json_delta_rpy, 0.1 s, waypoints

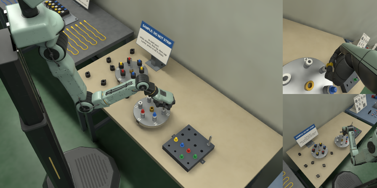R 576 -167 992, 1 -1 -100, 92 -40 2, 2, tips 22 40 128, 25 68 130, 8 54 76, -13 51 67. Base. Camera 41 -1093 2328, 25 60 -75, 92 -39 0

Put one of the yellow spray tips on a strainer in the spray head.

{"arm": {"position": {"x": 0.4, "y": 0.0, "z": -7.8}, "rotation": {"roll": 0.3, "pitch": -0.1, "yaw": 0.1}, "grip": 0.00, "thumb": {"thumb_x": 0.6, "thumb_y": 5.2, "thumb_z": -2.0}, "index": {"index_x": 0.9, "index_y": -5.1, "index_z": -2.3}, "middle": {"middle_x": 0.0, "middle_y": -0.4, "middle_z": 0.2}, "ring": {"ring_x": 0.0, "ring_y": -0.4, "ring_z": 0.7}}, "base": {"forward": -0.2, "left": 0.0, "turn_left": -0.1}}
